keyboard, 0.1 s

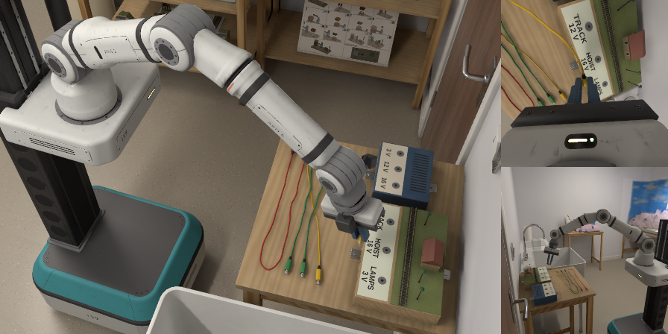R 227 1060 660, 30 96 0, 84 -26 -48, 10. Base. Camera 1175, 0 79 62, 100 0 0

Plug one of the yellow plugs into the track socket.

> d6 r4 w7 i4 e3 l3 x10
